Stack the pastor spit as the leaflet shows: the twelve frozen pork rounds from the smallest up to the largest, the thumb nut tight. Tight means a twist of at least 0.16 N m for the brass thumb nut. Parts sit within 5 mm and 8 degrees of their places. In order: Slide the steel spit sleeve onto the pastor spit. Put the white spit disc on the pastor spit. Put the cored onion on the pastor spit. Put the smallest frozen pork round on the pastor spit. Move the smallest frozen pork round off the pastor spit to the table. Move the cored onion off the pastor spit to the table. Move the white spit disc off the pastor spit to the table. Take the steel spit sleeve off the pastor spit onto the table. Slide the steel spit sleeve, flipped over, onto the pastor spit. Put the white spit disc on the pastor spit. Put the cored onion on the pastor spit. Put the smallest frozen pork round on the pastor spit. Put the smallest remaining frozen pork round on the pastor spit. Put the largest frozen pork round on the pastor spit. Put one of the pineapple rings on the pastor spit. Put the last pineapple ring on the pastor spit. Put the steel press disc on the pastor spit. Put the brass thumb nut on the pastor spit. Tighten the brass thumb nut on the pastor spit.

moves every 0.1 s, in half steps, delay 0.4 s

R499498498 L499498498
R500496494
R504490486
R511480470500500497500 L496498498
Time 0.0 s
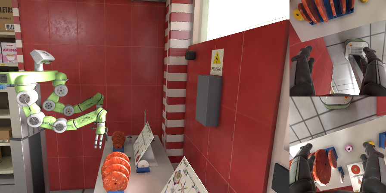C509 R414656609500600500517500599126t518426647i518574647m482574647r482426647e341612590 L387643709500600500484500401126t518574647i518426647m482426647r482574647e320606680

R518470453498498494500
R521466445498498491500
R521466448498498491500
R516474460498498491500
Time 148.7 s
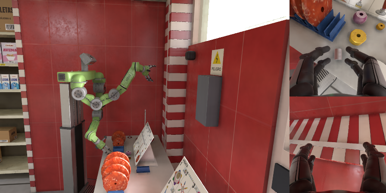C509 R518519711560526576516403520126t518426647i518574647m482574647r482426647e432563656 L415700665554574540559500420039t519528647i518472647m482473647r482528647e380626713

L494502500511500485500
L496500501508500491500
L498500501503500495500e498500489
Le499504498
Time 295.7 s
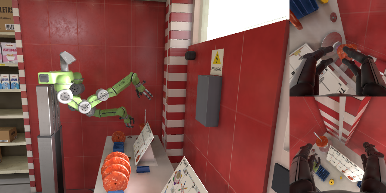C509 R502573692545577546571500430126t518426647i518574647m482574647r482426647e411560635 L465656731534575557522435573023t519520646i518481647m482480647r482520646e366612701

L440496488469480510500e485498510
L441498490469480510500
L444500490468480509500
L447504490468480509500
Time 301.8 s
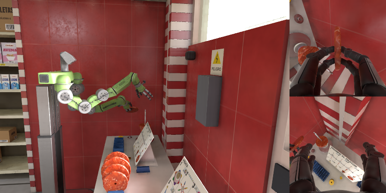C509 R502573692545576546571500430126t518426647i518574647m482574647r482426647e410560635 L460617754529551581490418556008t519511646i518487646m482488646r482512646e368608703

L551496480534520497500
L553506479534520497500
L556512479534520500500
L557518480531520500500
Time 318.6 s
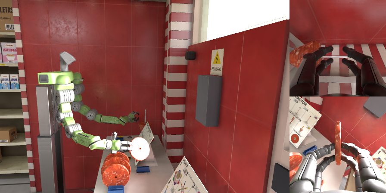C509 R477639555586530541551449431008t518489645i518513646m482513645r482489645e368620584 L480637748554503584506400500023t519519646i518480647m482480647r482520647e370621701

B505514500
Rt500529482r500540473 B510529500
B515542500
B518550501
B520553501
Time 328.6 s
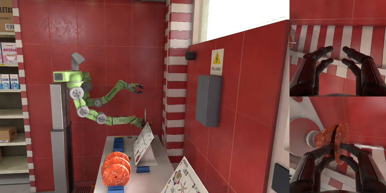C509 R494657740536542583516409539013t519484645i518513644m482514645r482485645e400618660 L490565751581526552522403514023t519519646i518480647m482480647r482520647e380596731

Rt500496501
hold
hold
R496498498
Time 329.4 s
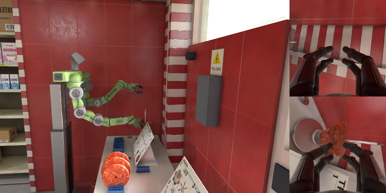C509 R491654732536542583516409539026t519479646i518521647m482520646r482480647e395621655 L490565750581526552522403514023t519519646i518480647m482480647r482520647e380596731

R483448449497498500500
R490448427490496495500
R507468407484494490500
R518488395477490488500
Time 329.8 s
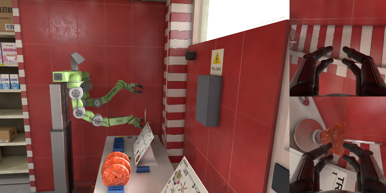C509 R490652730536542583516409539026t519479647i518521647m482521646r482480647e394621655 L490564750581526552522403514023t519519646i518480647m482480647r482520647e380596731

R521496390474490488500
R517502388474490491500
R511504387474492491500
R507504388472492492500
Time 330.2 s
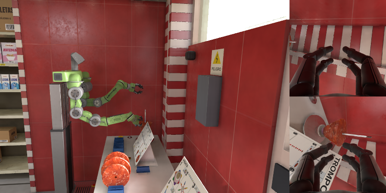C509 R489644716536546581512411545024t519480646i518520647m482520646r482480647e391620649 L489564750581526552522403514023t519519646i518480647m482480647r482520647e380596731

R501504388474492494500
R497504389472492495500
R494508389472492498500
R490508390473494499500
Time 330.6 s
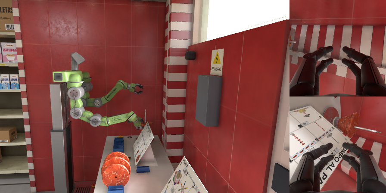C509 R493645689535559573501422563024t519480646i518520646m482520646r482480647e394617643 L490565750581526552522403514023t519519646i518480647m482480647r482520647e380596731

R486508391473494499500
R480506391473494499500
R477504390474494501500
R473506392474494504500
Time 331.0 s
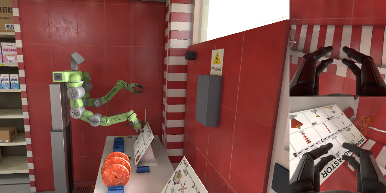C509 R493646668533570564495434575024t519480646i518520646m482520646r482480647e396615637 L490564750581526552522403514023t519519646i518480647m482480647r482520647e380596731

R470504394474494504500
R465502395475496505500
R460502398475496508500
R454502397475496508500
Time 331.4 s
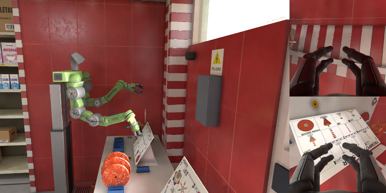C509 R489648641531581550491450586024t519480646i518520646m482520646r482480647e396613631 L490564750581526552522403514023t519519646i518480647m482480647r482520647e380596731

R452500398475496508500
R449500401477496510500
R445498405478496511500
R442496408478496511500
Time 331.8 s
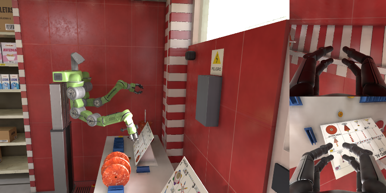C509 R482650621527589538490464593024t519480646i518520646m482520646r482480647e396611625 L490564750581526552522403514023t519519646i518480647m482480647r482520647e380596731

R438496409479498513500
R434496411479498513500
R433496415479498515500
R435496424480498514500
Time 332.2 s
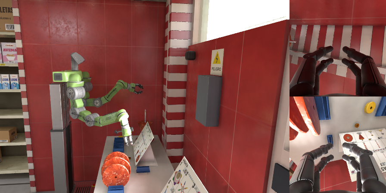C509 R470650597519596522489480597024t519480646i518520646m482520646r482480647e393609621 L490564750581526552522403514023t519519646i518480647m482480647r482520647e380596731

R442496436485498513500
R455500454489500509500
R471502472492500507500
R482504489
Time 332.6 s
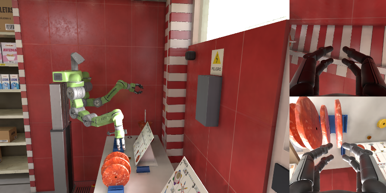C509 R457650577510599508489493599024t519480646i518520646m482520646r482480647e390609616 L490564750581526552522403514023t519519646i518480647m482480647r482520647e380596731

hold
hold
hold
hold
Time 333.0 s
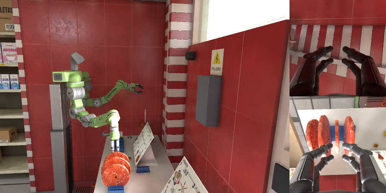C509 R448650568504600501489499599024t519480646i518520646m482520646r482480647e388609614 L490564750581526552522403514023t519519646i518480647m482480647r482520647e380596731

hold
R500498503
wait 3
R497510503
R498524504
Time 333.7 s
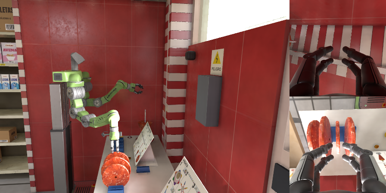C509 R448650568504600501489500599024t519480646i518520646m482520646r482480647e388609614 L490564750581526552522403514023t519519646i518480647m482480647r482520647e380596731

R500542503498500501500
R501552502
R500548503
R500538503499500498500
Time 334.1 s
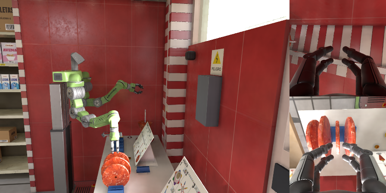C509 R448652568504600501489499599024t519480646i518520646m482520646r482480647e388610614 L490564750581526552522403514023t519519646i518480647m482480647r482520647e380596731

R497530503r500499500
R497524503t500502500i500498500m500498500r500502500
R497518503t500504499i500494498m500494499r500507498
R498510501t500511496i500484494m500485495r500517494
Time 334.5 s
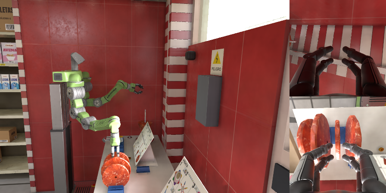C509 R449661568503600501489500599024t519480646i518520646m482520646r482481647e388615615 L490564750581526552522403514023t519519646i518480647m482480647r482520647e380596731

R498504501t500516493i500477490m500477490r500524489
Rt500497501i500504502m500504501r500496501
Rt500495502i500506503m500506502r500494502
Rt500494503i500507503m500506503r500493503
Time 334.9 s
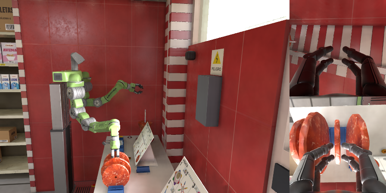C509 R449667568503600500489500599017t519483646i518516645m482516646r482485646e387617616 L490564750581526552522403514023t519519646i518480647m482480647r482520647e380596731

Rr500496501
R498498501i500501500m500501500r500499500
Rt500506499i500494499m500493499r500506499
R498500501t500507499
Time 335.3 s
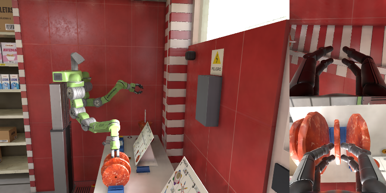C509 R449668568503600500489500599018t519483646i518517646m482517646r482483646e387618616 L490564750581526552522403514023t519519646i518480647m482480647r482520647e380596731

Rt500507499i500494500r500505500
R498500501t500501500i500495500m500499500r500505500
Rt500506498i500492497m500491497r500508497
Rt500519491i500474486m500473486r500526487
Rt500530482i500460472m500459472r500539473
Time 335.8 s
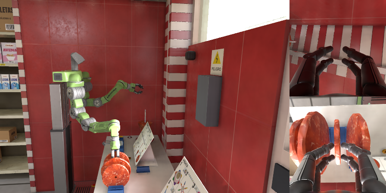C509 R449668568503600500489500599014t519485647i518515647m482515647r482485646e387618616 L490564750581526552522403514023t519519646i518480647m482480647r482520647e380596731

Rt500533479i500457468m500456467r500543468
R498492501t500531480m500457469
R497478503r500541470
R497454503
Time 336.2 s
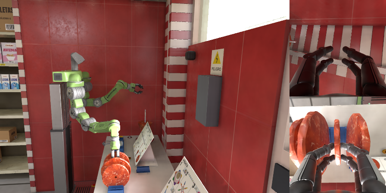C509 R449668568503600500489500599009t519487646i518512646m482513646r482488646e387618616 L490564750581526552522403514023t519519646i518480647m482480647r482520647e380596731

R500430506499498496500
R508410509499496490500
R517400514501494483500
R527398519505492478500
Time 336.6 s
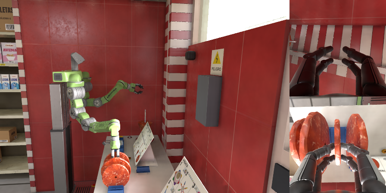C509 R449666568503600500489500599008t519488646i518512646m482512646r482488645e387617616 L490564750581526552522403514023t519519646i518480647m482480647r482520647e380596731

R534398521506492474500
R544400523509492471500
R550404528511490470500e512468487
R554414538516490470500e517474486
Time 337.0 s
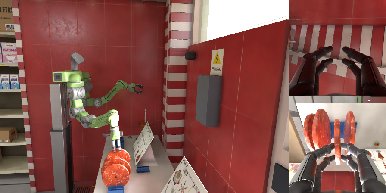C509 R452648570512599500486501599008t519488646i518512646m482512646r482488645e387611616 L490564750581526552522403514023t519519646i518480647m482480647r482520647e380596731

R556424550523490472500
R554442567527488477500
R549458582531490481500
R541474594535492486500
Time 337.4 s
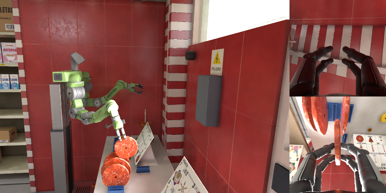C509 R463628576532594508479499598008t519488645i518512646m482512646r482488645e388604614 L490564750581526552522403514023t519519646i518480647m482480647r482520647e380596731

R532484602535492491500
R523492607534494494500
R516494608534494497500
R509496608535496501500
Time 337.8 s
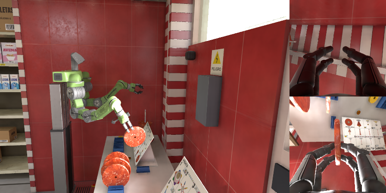C509 R475617591544585530471482594008t519488645i518512646m482512646r482488645e392599614 L490564750581526552522403514023t519519646i518480647m482480647r482520647e380596731

R507496610534496503500
R504496610535498504500
R503494611534498505500
R503494611534498505500
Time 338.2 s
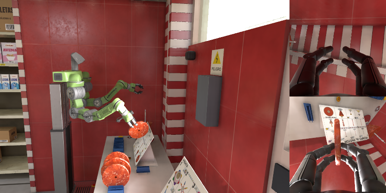C509 R480616614545574551466461586008t519489645i518512646m482512646r482488645e392600618 L490564750581526552522403514023t519519646i518480647m482480647r482520647e380596731

R503492611534500505500
R503490611535502507500
R503490611536502508500
R504488610536502508500
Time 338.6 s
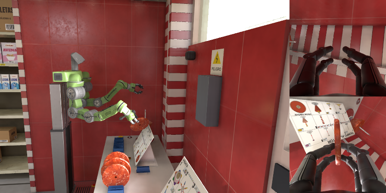C509 R482615635542563566467443575008t519489645i518512646m482512646r482488645e390603625 L490564750581526552522403514023t519519646i518480647m482480647r482520647e380596731

R506486608536502508500
R507486610536502508500t500529482
R510486610536504508500
R514486609536506508500
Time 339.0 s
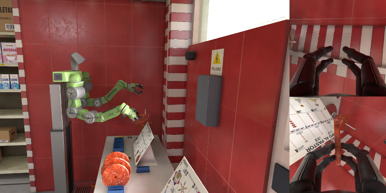C509 R484613661539546580472423557008t519489645i518513646m482512646r482489645e389607631 L490564750581526552522403514023t519519646i518480647m482480647r482520647e380596731

R516488608538506510500
R519490608538504510500i500456467m500456468r500540472
R519492608535504510500
R519498608535504510500
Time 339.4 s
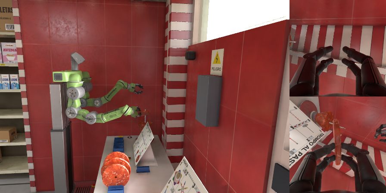C509 R486610685538528588479409537008t519489645i518513646m482513646r482489645e388610637 L490564750581526552522403514023t519519646i518480647m482480647r482520647e380596731

R519506608533504508500
R516514605531504508500
R511522602525504508500
R504524591521502506500
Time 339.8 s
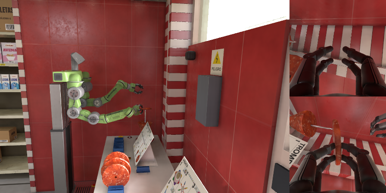C509 R491607708539508592488402514008t519489645i518513646m482513646r482489645e390613644 L490564750581526552522403514023t519519646i518480647m482480647r482520647e380596731

R499522572515500503500
R496518551510500502500
R495512531506500500500
R496504517
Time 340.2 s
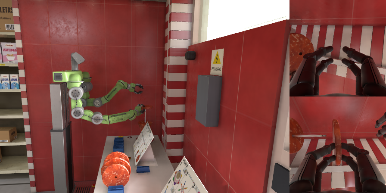C509 R495611730540493591494400494008t519489645i518513646m482513646r482489645e394616652 L490564750581526552522403514023t519519646i518480647m482480647r482520647e380596731

Rt499528483i500456466m500456467
hold
R496498498503502500500
hold
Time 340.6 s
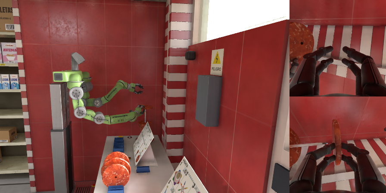C509 R495614741540488591496401488008t519489645i518513646m482513646r482489645e397617657 L490564750581526552522403514023t519519646i518480647m482480647r482520647e380596731

R497496500503500497500
Ri500455465r500539473
hold
R496498498
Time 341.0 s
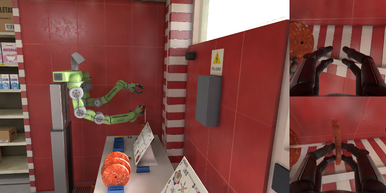C509 R495614741541488591497401488008t518489645i518513646m482513646r482489644e397617657 L490564750581526552522403514023t519519646i518480647m482480647r482520647e380596731

hold
hold
R495496497
hold
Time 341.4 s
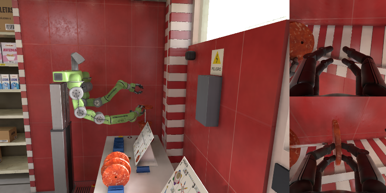C509 R495614741540487591496401488008t518489645i518513646m482513646r482489644e397617658 L490564750581526552522403514023t519519646i518480647m482480647r482520647e380596731

hold
hold
R496502498
R496508498503500497500
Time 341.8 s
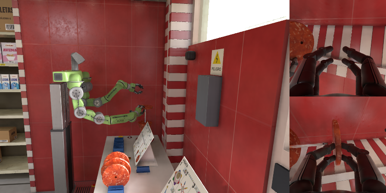C509 R495614741540487591496401488008t518489645i518513646m482513646r482489644e397617657 L490564750581526552522403514023t519519646i518480647m482480647r482520647e380596731

R497512497
R497512497503500497500t500528484i500455464r500539474
R497514497
R497516500
R497514500
